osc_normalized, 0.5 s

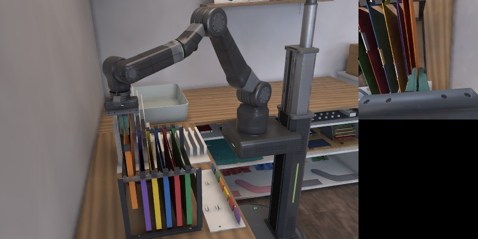R 641 247 331, 0 0 -100, 100 0 0, 2. Base. Camera 592 1194 766, -14 -91 -40, -98 17 -5

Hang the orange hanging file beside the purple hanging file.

[-0.005, 0.001, -0.532, 0.000, 0.000, 0.000, 1.00, 0.000, 0.000, 0.000]
